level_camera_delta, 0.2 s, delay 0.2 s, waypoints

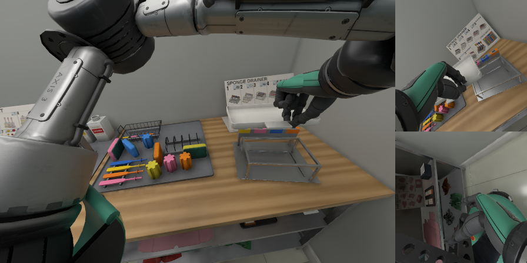R 191 701 -205, -42 9 90, 68 69 25, 96, tips 15 -12 123, 21 106 124, 4 106 125, -13 107 122, -28 104 102. L 206 174 260, 0 98 19, -7 19 -98, 0, tips 16 -42 123, 24 -53 126, 6 -53 125, -10 -43 56, -22 -42 51. Base. Head 32 28. Camera 1284, -5 58 81, 100 8 0

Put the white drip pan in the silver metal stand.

R500499500500499500500t500500500i500500500m500500500r500500500l500500500 L569545415500501500500t506462476i494523488m498519487r500501501l501501501 B500500500 E499500
